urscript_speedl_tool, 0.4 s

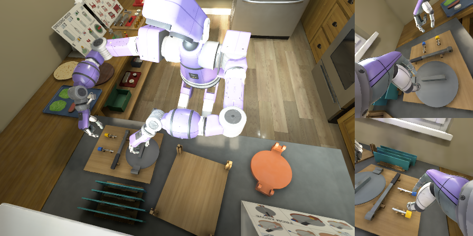R -478 776 447, 35 93 -8, -24 1 -97, 22, tips 15 22 124, 16 73 125, 6 44 74, -10 40 66. L -227 764 349, 0 100 -5, 97 1 24, 29, tips 15 -25 124, 21 -68 125, 4 -69 125, -12 -70 122. Base. Camera 1654, -6 83 55, 100 7 0

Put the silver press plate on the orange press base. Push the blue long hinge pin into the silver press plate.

speedl(in_tool([-0.031, 0.115, 0.054, 0.01, 0.25, -0.08]), a=5) # right
rq_move(195) # right
set_thumb([0.000, 0.000, 0.000]) # right
set_index([-0.002, -0.001, 0.000]) # right
set_middle([0.000, 0.000, 0.000]) # right
set_ring([0.000, 0.000, 0.000]) # right
speedl(in_tool([0.019, -0.046, 0.073, 0.02, -0.02, 0.67]), a=5) # left
rq_move(173) # left
set_thumb([0.000, 0.000, 0.000]) # left
set_index([0.000, 0.000, 0.000]) # left
set_middle([0.000, 0.000, 0.000]) # left
set_ring([0.000, 0.000, 0.000]) # left
set_base([0.000, 0.000, 0.000])
